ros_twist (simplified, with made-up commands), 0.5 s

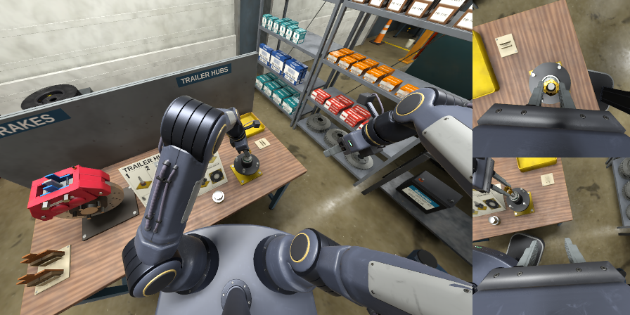R 350 -317 384, 33 14 -93, 38 -93 0, 54. L 498 -54 182, 4 -36 -93, -99 -11 0, 29. Base. Head 0 55. Camera 44 -1 779, 57 0 -82, 0 -100 0

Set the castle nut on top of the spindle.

right_twist: {linear: {x: 0.000, y: 0.000, z: 0.000}, angular: {x: 0.00, y: 0.00, z: 0.00}}
right_gripper: {position: 0.054}
left_twist: {linear: {x: 0.000, y: 0.001, z: -0.042}, angular: {x: 0.00, y: 0.00, z: 0.00}}
left_gripper: {position: 0.024}
cmd_vel: {linear: {x: 0.000, y: 0.000}, angular: {z: 0.000}}
head: {pan: 0.00, tilt: 0.00}
